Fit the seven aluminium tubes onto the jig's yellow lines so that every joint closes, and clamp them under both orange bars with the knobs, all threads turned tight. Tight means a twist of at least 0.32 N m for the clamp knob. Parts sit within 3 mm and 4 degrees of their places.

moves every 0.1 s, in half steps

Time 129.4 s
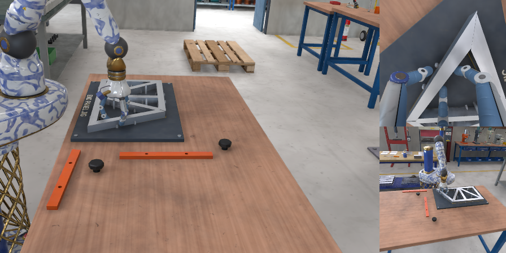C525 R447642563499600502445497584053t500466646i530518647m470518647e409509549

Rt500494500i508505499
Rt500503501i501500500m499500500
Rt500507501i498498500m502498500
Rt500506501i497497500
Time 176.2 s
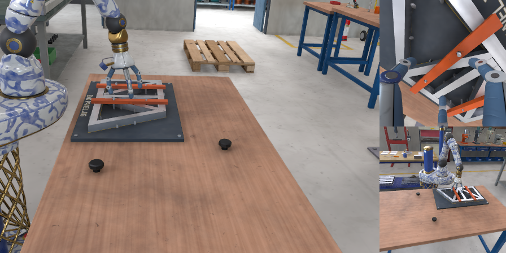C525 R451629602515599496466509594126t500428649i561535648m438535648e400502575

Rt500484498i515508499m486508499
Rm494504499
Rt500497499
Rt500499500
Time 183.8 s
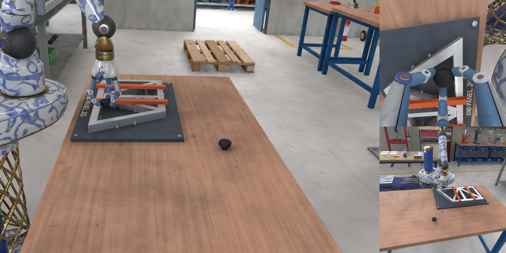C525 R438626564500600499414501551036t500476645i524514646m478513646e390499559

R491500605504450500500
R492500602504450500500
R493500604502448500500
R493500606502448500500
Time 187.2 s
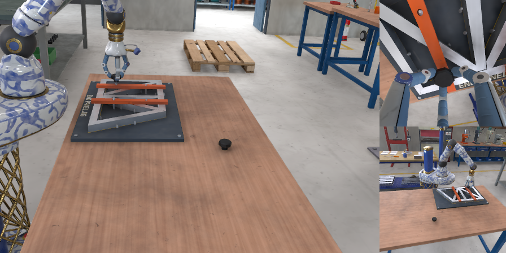C525 R435629642499600499431499427036t500476645i524514646m478513646e419514582

R500502500
R500506500498500500500
R500508500
R500508500
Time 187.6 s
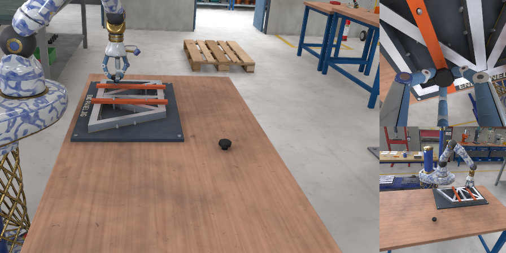C525 R434630642499600498431498427036t500476645i524514646m478513645e419515583

R500506500
R500506500
R500506500
R500500500
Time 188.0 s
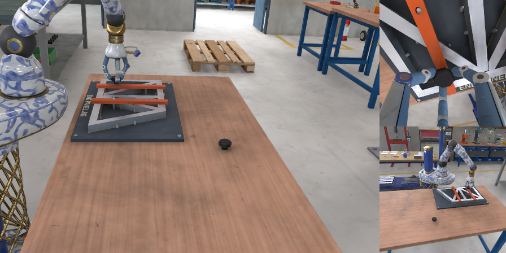C525 R435631642499600498431498428036t500476645i524514646m478513645e420516583

hold
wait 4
R500500500500516502500
R502500500500534502500
R502500498500552500500
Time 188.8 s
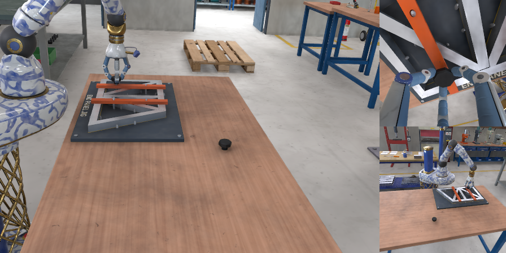C525 R435631642499600499423498437036t500476645i524514646m478513645e419515583

R502500498500572500500
R502500498498590500500
R502500498498604502500
R502500496500610502500t501530483i459478469
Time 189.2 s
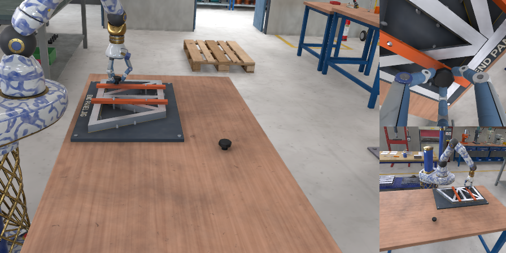C525 R435631642498600499400498498036t500476645i524514646m478513645e414513587

R502502496500610500500
R502502496498610500500
R500502496498608502500
R500502496498610502500
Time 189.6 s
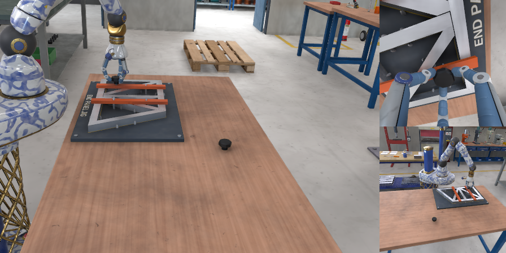C525 R435631642498600501425498566036t500476645i524515646m478514645e409510591

R500502496500612500500
R498502496500610500500
R498500496498610502500t501529484i460477469m538477471
R498502498498610502500
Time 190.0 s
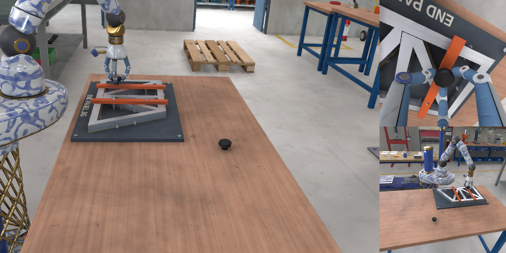C525 R435631641499600502500498600036t500477645i524515646m478514645e403508595

R498502498498610500500
R498500498500610500500
R498502498500610502500
R498502500500608502500
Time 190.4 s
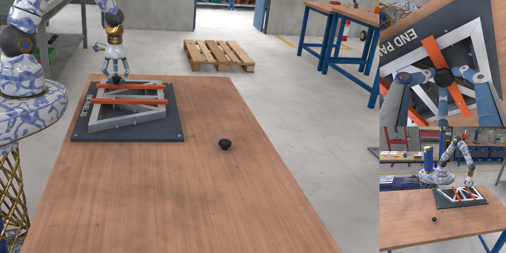C525 R434631641500600502582499558036t500476645i524514646m479514645e398508599

R498502500498610500500
R498502500498610500500
R498502502500610500500
R500502502500610500500
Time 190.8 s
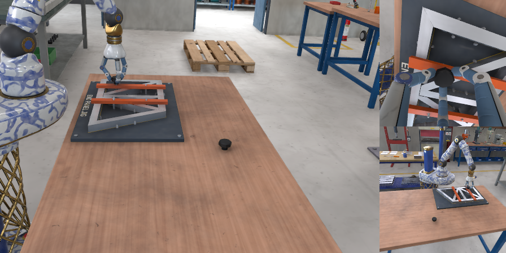C525 R434631641501600500597499477036t500476645i524514646m478513645e392508604

R500502502500610502500t501530484i459478468m537478472
R500502502500610502500
R502502502498610500500
R502502502498610500500e485508521
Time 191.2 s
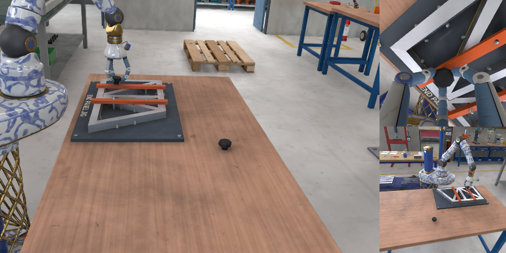C525 R434631642501600499547499411036t500476645i524514645m478513645e388510609

R502502502500608500500
R504502502500610500500
R504502502498606500500
R504502500498590500500
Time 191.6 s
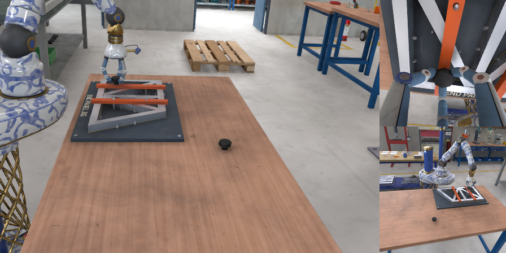C525 R434631642499600498466498406036t500476645i523515645m477513645e384512614

R504502500500568500500
R502502500500538500500
hold
hold
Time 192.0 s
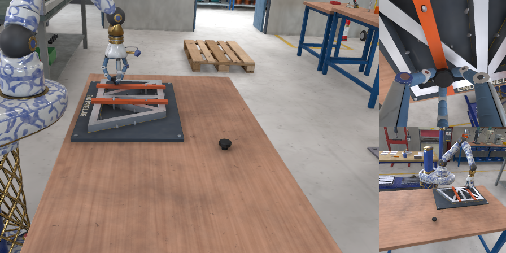C525 R434631642499600499437498422036t500476645i523515645m477513645e382512616

Rt501523489i467481479m531483481
Rt500508497i488493495m512494495
R502502500500496500500t500499500i500500501m500500501
R502502500500494500500t500499500i501500500m499500500
R502502500500490500500t500498500i501500500m499500500
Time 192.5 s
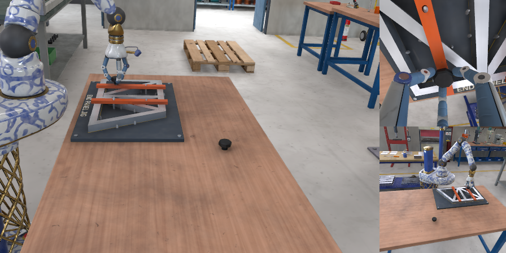C525 R434631642499600499439499421041t500474646i525516646m475514646e382512616

R500502500500484500500t500498500i501500500
R500502500500472500500t500493500i505502500m497503500
R500502500500456500500t500491500i509503500m494505500
R498500500500436500500t500493501i508502500m493506500
